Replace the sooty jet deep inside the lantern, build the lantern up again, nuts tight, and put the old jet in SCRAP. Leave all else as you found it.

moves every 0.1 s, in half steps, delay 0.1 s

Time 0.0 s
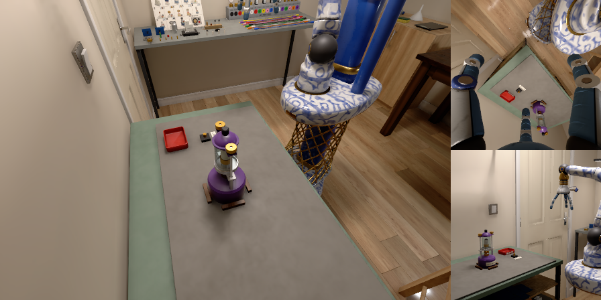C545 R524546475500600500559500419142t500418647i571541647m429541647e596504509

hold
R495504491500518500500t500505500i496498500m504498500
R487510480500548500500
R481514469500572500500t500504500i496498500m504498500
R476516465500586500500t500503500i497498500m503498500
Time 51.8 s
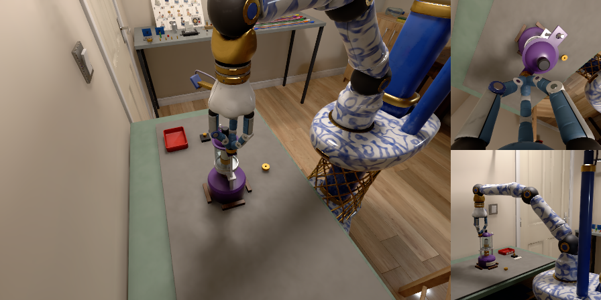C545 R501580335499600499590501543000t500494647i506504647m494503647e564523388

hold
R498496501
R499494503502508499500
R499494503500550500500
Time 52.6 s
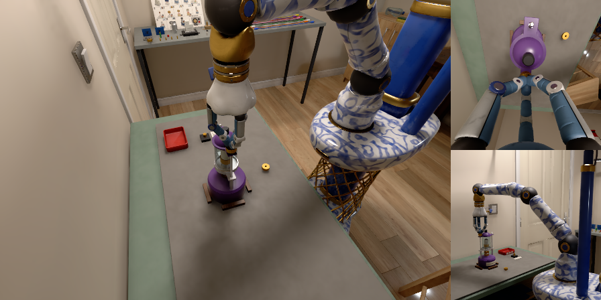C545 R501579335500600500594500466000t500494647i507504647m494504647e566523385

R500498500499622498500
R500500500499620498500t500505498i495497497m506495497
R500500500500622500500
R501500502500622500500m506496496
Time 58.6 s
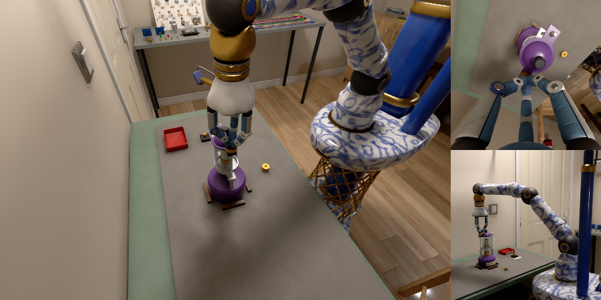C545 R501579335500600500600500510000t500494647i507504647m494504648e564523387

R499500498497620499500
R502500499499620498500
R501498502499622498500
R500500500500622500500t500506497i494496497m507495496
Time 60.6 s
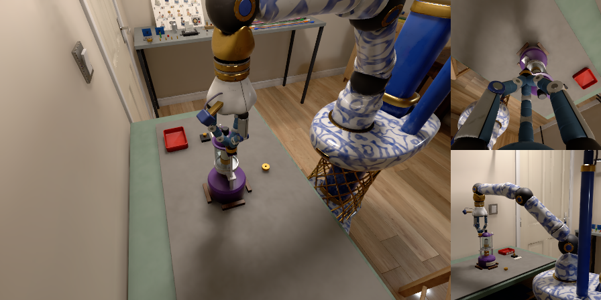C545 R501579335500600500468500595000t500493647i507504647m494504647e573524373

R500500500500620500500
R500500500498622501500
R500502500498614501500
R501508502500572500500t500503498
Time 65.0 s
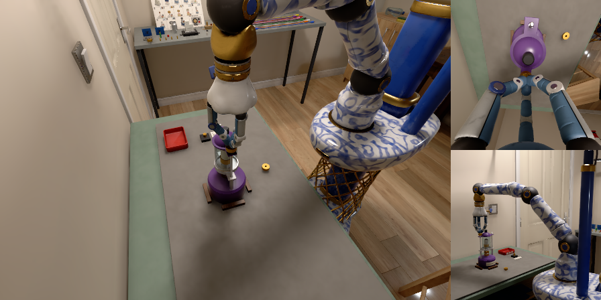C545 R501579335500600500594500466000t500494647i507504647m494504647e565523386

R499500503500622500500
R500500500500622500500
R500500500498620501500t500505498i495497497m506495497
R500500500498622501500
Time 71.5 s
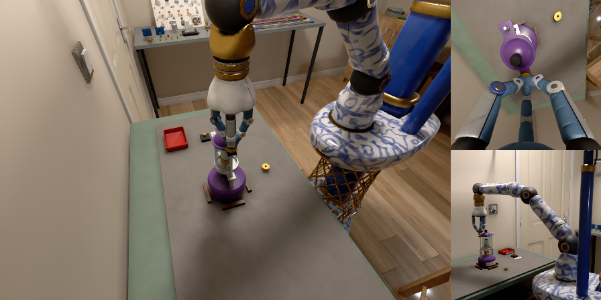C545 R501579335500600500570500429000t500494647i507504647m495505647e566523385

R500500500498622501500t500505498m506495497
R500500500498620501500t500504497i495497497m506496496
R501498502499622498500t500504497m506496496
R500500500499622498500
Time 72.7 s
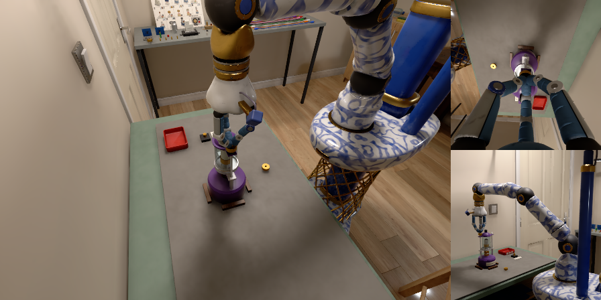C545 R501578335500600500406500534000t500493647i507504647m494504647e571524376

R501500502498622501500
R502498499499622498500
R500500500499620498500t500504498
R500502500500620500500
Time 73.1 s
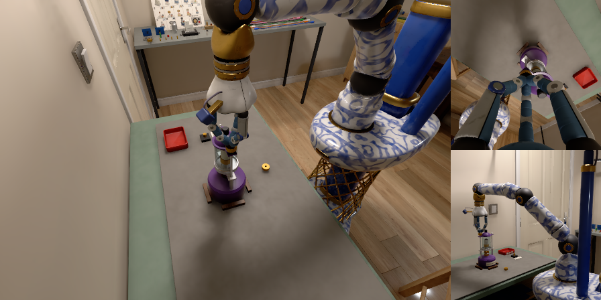C545 R501579335501600500467500594000t500493647i507504647m494505647e572525374

R501500502500622500500
R500500500498622501500
R499502498498614501500
R500508500500572500500
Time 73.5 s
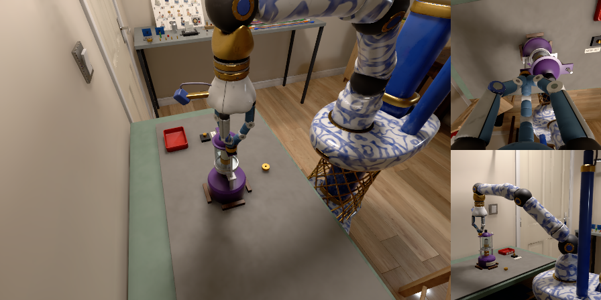C545 R501579335500600500552500585000t500493647i507504647m494505647e574525371

R500514500
R500512500m505498497
R500514500500492500500t500507496i491495495m509495495
R500514500502450499500t500508496i490494495m510494495
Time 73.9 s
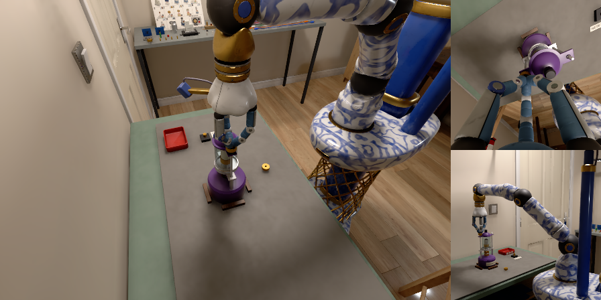C545 R501579335499600500560501580000t500493647i507504647m494504647e575525371

R500514500502404499500
R497514499502382499500
R497514499502376499500t500508496
R499514498502374499500t500509496m510494495
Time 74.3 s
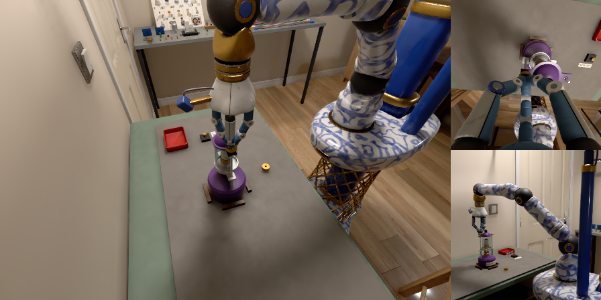C545 R501579335499600500488500599000t500493647i507504647m495504647e573524373

R499514498502374499500
R499514498502376499500
R500514500502376499500i492495495m509494495
R500514500502374499500
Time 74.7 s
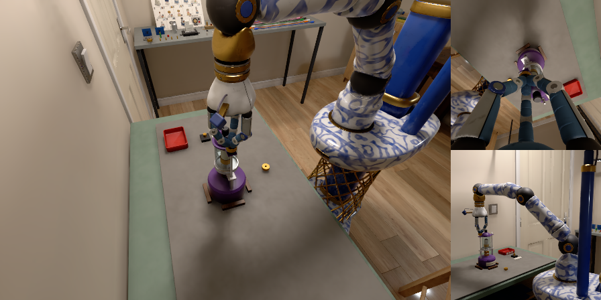C545 R501579335499600500415500553000t500494647i507504647m495504647e571523377

R500514500502374499500
R500514500502376499500i491494495m510493495
R500514500502376499500i490494494m510493494
R500514500502376499500
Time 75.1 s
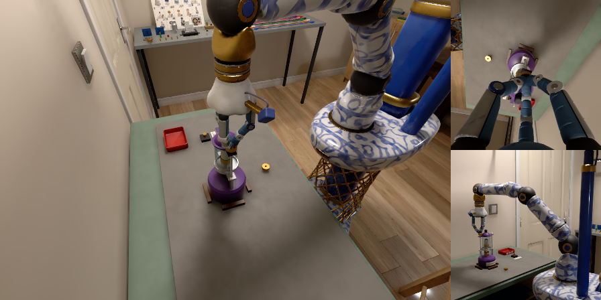C545 R501579335499600500406499466000t500494647i507504647m495504647e570523380

R500514500502374499500
R500514500504376498500
R500514500504376498500
R500514500502376499500
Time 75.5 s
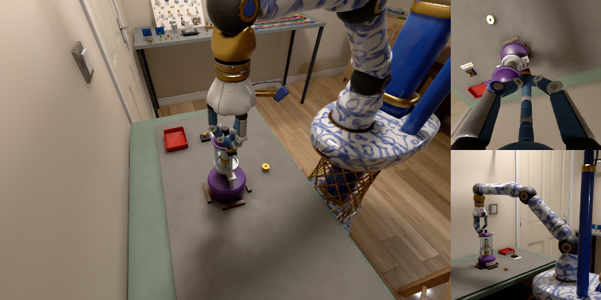C545 R501579335500600500468500405000t500495647i507505647m495504647e568523382

R500514500502376499500
R500514500502374499500e495498507
R500512500502374499500e495498507
R498512501503376501500e492500511
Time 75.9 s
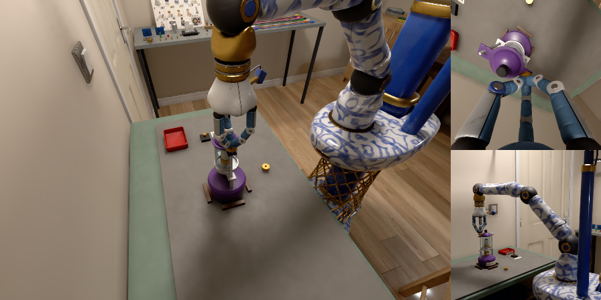C545 R501579335500600499554500416000t500494647i507504647m495504647e567522384

R498512501503376501500
R498512501502374499500
R498512501502374499500
R498512501503374501500
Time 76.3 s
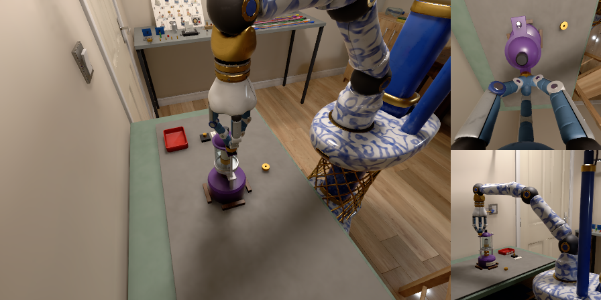C545 R501579335500600499599500489000t500494647i507504647m495504647e564523387

R498512501503382501500
R498512501502424499500
hold
hold
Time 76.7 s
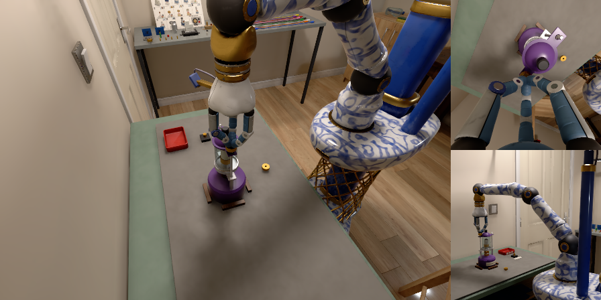C545 R501579335500600499590500543000t500494647i507504647m495504647e563523389

hold
R498502501t500506497i493495496m508495496
R498494501502502499500t500496499i501500498m499500498
R500492500500522500500t500487500i510506500m488506500
R500494500500546500500t500487499i513508500m485508499
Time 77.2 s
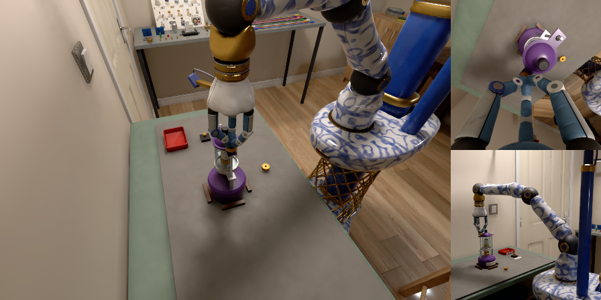C545 R501579335500600500592500540001t500492647i508504646m494504646e563524388

R500498500500558500500t500487500i512507501m487507501
R500500500500560500500
R500498500500560500500
R500500500500556500500
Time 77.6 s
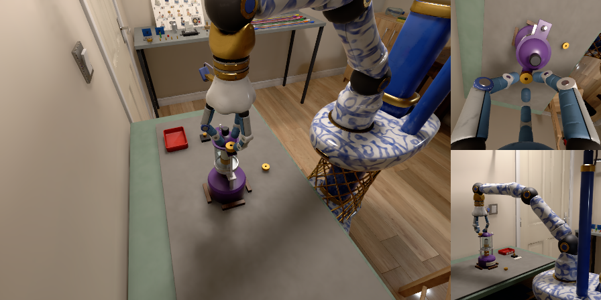C545 R501578335500600500600500499030t500477646i520512647m480512647e564523387

R500504500500536500500
R501506502
R500510500
R500514500
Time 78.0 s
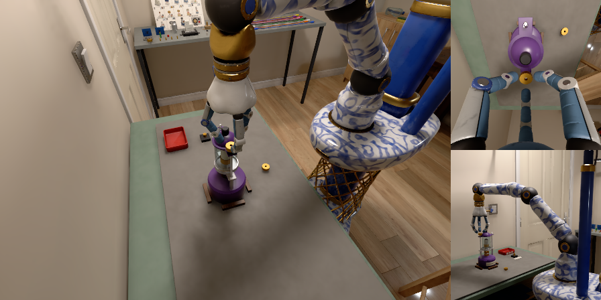C545 R501579335500600500597500478031t500476646i521512647m479512647e564523387

R500514500
R500510500
R500506500
hold
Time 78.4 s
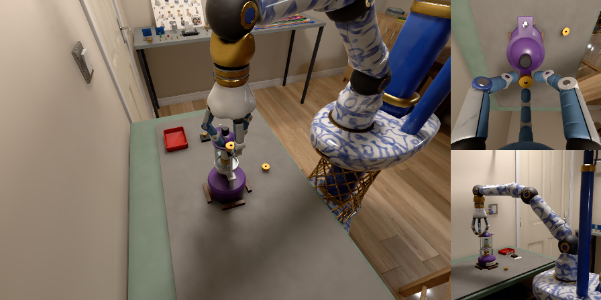C545 R501582335500600500598500478031t500476646i521512647m479512647e564523387

R500500500
hold
Rt500502500i497499500m503498500
Rt500505500i495497500m505497500
hold
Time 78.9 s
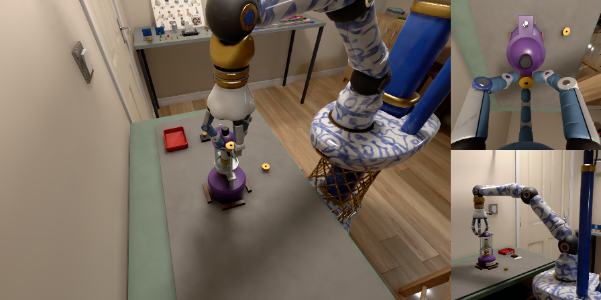C545 R501582335500600500598500478027t500478646i519511647m482511647e564523387

Rt500505500i495497500m505497500
Rt500505500i495497500m501499500
Rt500502499i497498498m504498498
Rt500506497i491495495m510494495
Rt500511494i485491491m516491491
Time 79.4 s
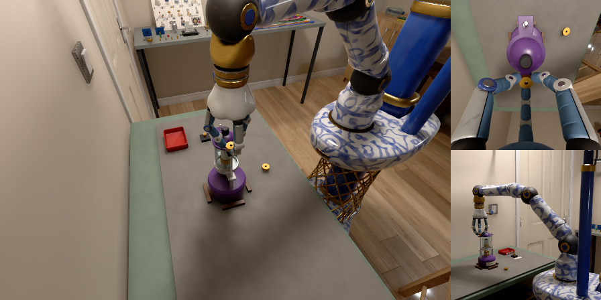C545 R501582335500600500598500478021t500482647i516509647m484509647e564523387

Rt500512494i483491491m517490490
Ri484491491
hold
hold
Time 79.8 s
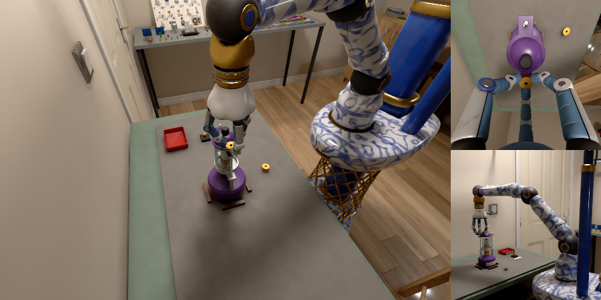C545 R501582335500600500598500478018t500483646i515509646m485509646e564523387

hold
R500496500
R500494500
R500492500
hold
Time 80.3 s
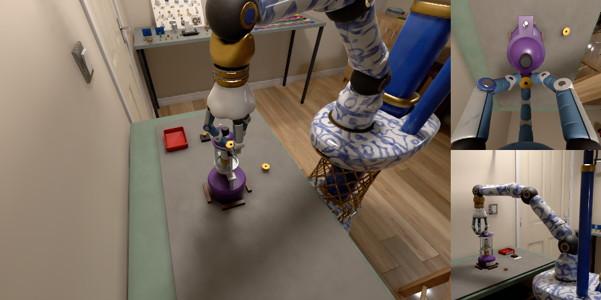C545 R501581335500600500598500478018t500483646i515509646m485509646e564523387

hold
hold
R501486502
R501474502
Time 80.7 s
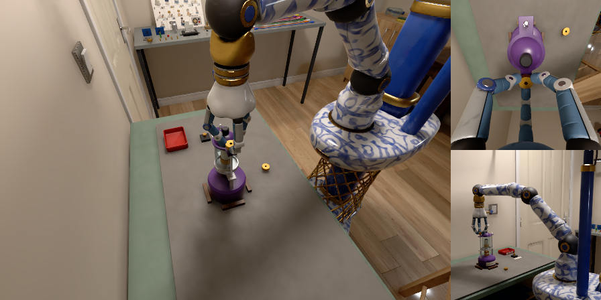C545 R501580335500600500598500478018t500483646i515509646m485509646e564523387

R500468500
R502468499
R511478503500506500500
R523488508500512500500
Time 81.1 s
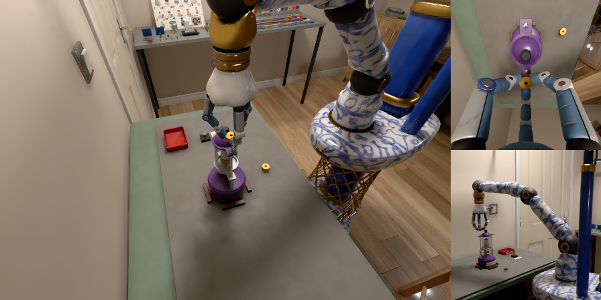C545 R502574335500600500597500477018t500483646i515509646m485509646e565523386

R540506515500520500500
R556522519500528500500
R564536522500534500500
R564546522500536500500
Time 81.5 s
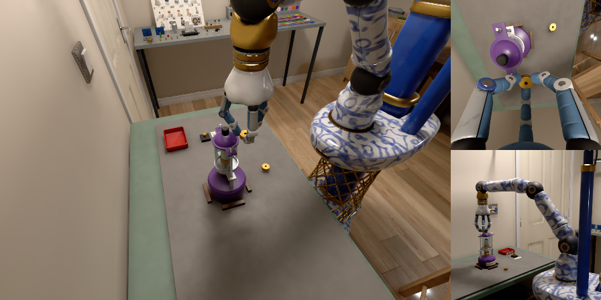C545 R513578339500600500591500458018t500483646i515509646m485509646e575513392

R559554520499536498500
R556560519499538498500
R551564518500538500500
R544568514500536500500
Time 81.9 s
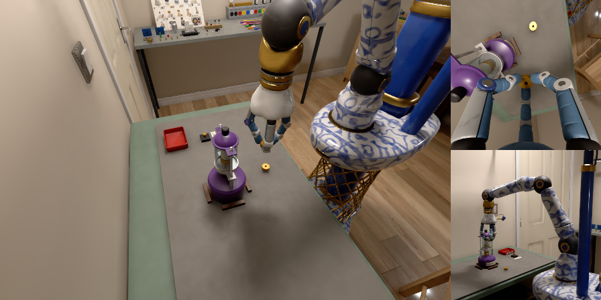C545 R525591343500600500576500435018t500483646i515509646m485509646e584508396

R539572513499536498500
R534574511499536498500
R528576510500536500500
R524578507500536500500
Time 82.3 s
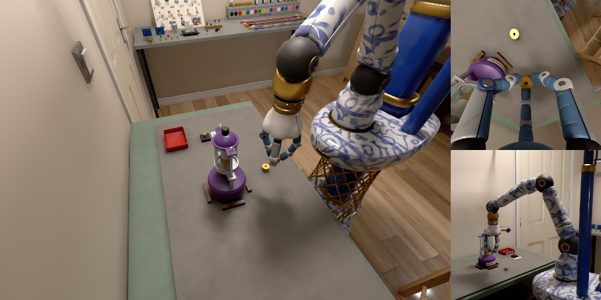C545 R532607346500600500555500417018t500483646i515509646m485509646e586507396

R519580506500536500500
R515580506500536500500
R509576504500534500500
R505568502500530500500
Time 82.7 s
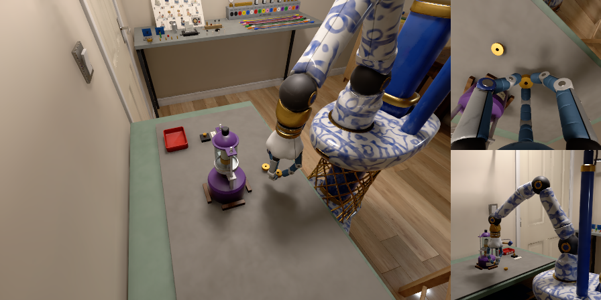C545 R535624347500600500532500405018t500483646i515509646m485509646e582510391

R503552501500522500500
R503532501500512500500
R501514502
R500504500
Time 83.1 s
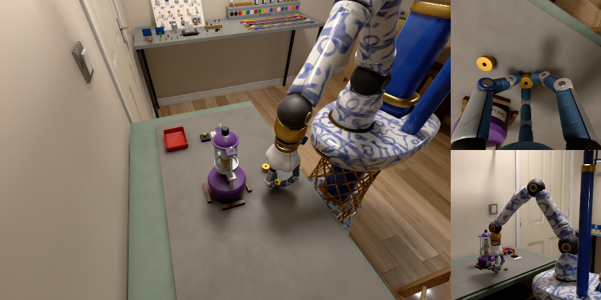C545 R536632347500600501521501402018t500483646i515509646m485509646e579513388

hold
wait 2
R500502500
R500504500
R500506500
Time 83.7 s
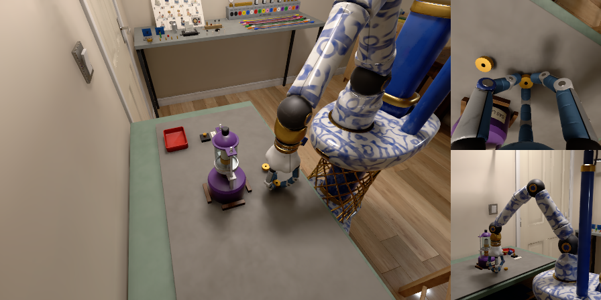C545 R536633347500600500521500402018t500483646i515509646m485509646e578513388

R500506500
R500506500
R500504500i483492491m515491492
hold
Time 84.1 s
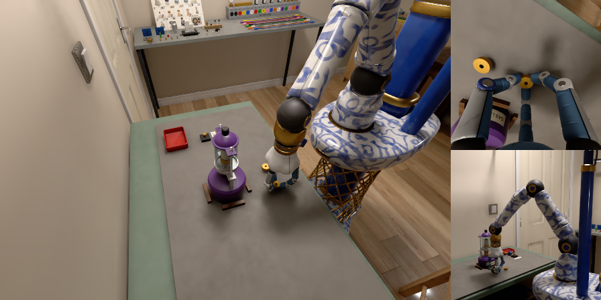C545 R536634347500600500521500402018t500483646i515509646m485509646e578513387

R500500500
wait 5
Rt500508497i489494495m511494495
Rt500502499i497498499m503499499
Rt500499500i501500500m499500500
Rt500499500i501501500m499501500
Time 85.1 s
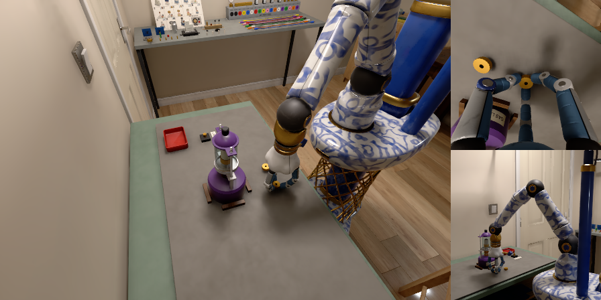C545 R536634347500600500521500402022t500481646i516510647m483509647e578513387

Rt500498500i501501500m499501500
Rt500498500i502501500m498501500
Rt500495500i504502500m496502500
Rt500496500
hold
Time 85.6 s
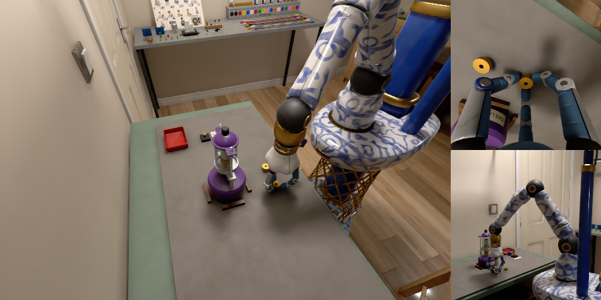C545 R536634347500600500521501402028t500478646i519511647m481511647e578514387

hold
Ri501500500
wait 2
R500482500t500499501m499501500
R500462500500502500500
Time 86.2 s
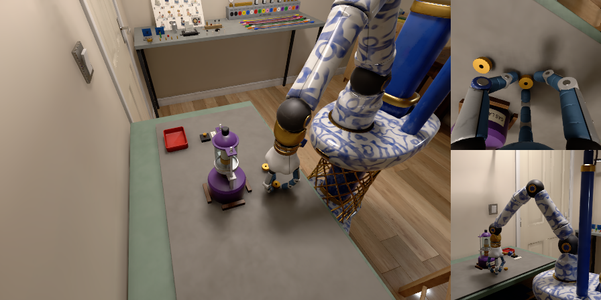C545 R536633347500600500521500402032t500476646i521512647m479512647e578513388

R501436502500506500500t500499500
R499414503500512500500
R496400502500514500500
R492394502499516498500
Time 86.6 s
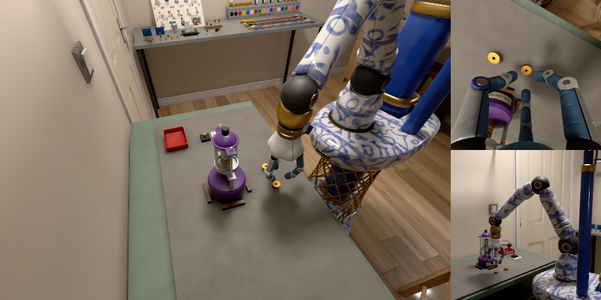C545 R536616347499600500514500401034t500475647i521512647m478513647e586508393

R488394502499516498500
R484394504500516500500
R477396504502516499500
R470398503502516499500
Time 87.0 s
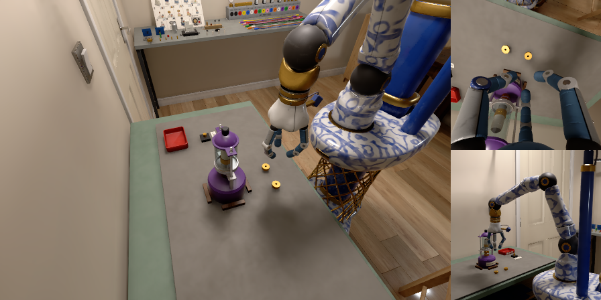C545 R532593348500600500503500400034t500475647i521512647m478513647e592504398

R456404503500516500500
R443412504500516500500
R428428503500516500500
R415450499500516500500
